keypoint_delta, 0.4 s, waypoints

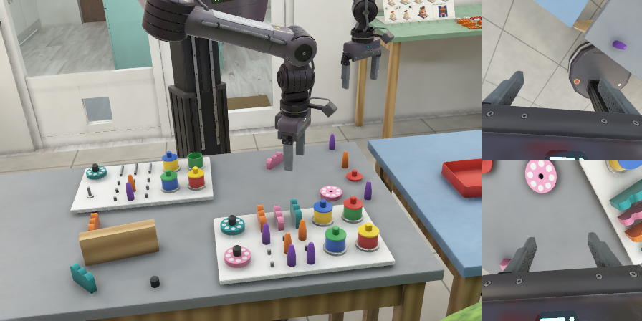R 102 578 1075, -1 100 0, -41 0 -91, 76. L 335 513 1434, 0 100 -1, -83 0 -56, 110. Base. Camera 686, -3 47 88, 100 5 0

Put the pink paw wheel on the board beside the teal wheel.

R584522492501499500501499500 L500500500500500500500500500 B500500500
